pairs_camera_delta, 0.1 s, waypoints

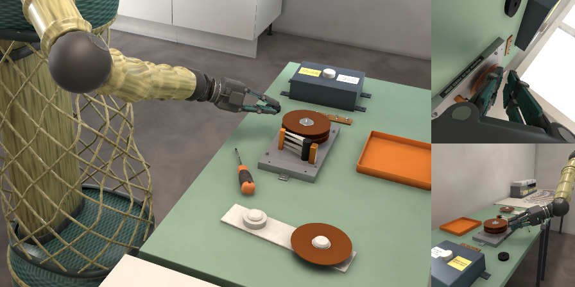R 146 -104 1620, 93 22 31, 29 -94 -19, 13. Camera 1701, 3 -84 -54

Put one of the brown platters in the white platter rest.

position x=+5 y=+16 z=-9 rotation rx=+13.2 ry=+29.0 rz=+2.7
